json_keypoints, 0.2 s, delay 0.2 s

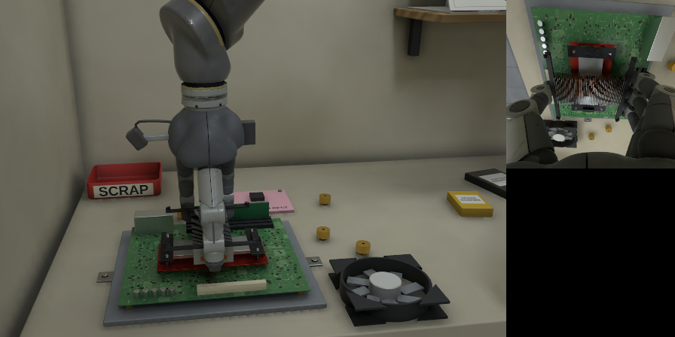R 610 172 70, 0 -1 -100, 64 -77 0, 121, tips 0 -75 176, 30 68 178, 0 69 178, -30 68 178. Base. Camera 202 707 398, 50 -80 -34, -85 -53 0
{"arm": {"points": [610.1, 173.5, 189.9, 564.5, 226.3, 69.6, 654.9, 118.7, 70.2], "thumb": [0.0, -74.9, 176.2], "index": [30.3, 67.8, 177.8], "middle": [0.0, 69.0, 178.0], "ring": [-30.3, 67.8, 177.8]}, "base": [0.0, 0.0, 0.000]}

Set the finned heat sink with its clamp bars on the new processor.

{"arm": {"points": [609.4, 172.7, 186.9, 568.6, 219.8, 66.6, 649.4, 123.7, 67.2], "thumb": [0.0, -68.3, 177.2], "index": [30.3, 63.7, 178.0], "middle": [0.0, 65.2, 178.3], "ring": [-30.3, 63.6, 178.0]}, "base": [-0.1, 0.0, 0.000]}
